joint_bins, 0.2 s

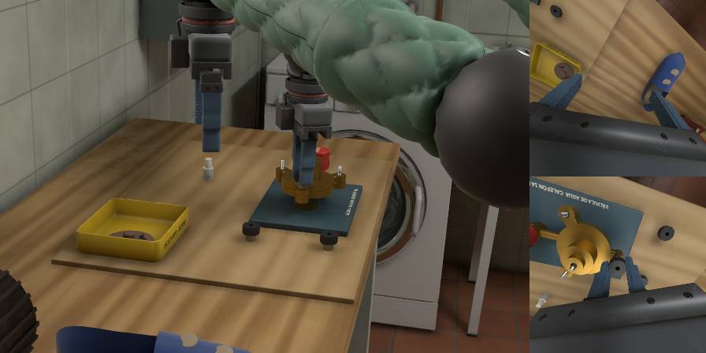R joints -30 130 27 129 112 -62 46, 591 -306 97, 1 0 -100, -13 99 0, 24. L joints 107 21 -87 92 -75 98 -108, 764 -57 247, 0 0 -100, 0 100 0, 110. Torso joints 564. Camera 854 987 553, -15 -93 -33, -99 14 4

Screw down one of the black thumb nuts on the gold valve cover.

135 138 117 127 137 139 208 34 128 128 128 128 128 128 128 255 128
